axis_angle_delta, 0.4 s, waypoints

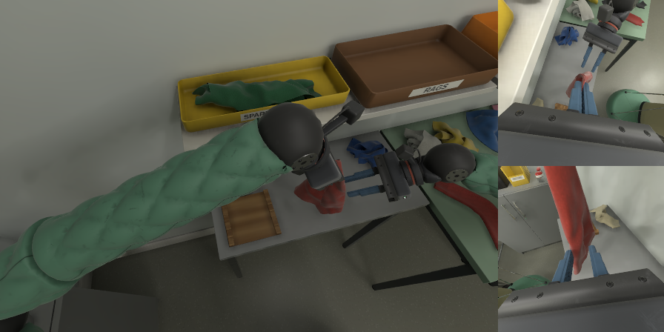R 634 -95 191, 17 83 -52, 98 -15 9, 30. L 632 7 339, 18 -57 -80, -98 -10 -14, 2. Base. Camera 417 211 748, 52 -9 -85, -21 -98 -3

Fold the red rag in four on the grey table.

right position: -0.4 -2.5 -0.5; rotation: -0.95 -0.20 -0.25 0.2; gripper: 3.5
left position: 0.0 0.0 0.0; rotation: 0.14 -0.93 -0.33 0.1; gripper: 0.0
base: 0.0 0.0 0.0
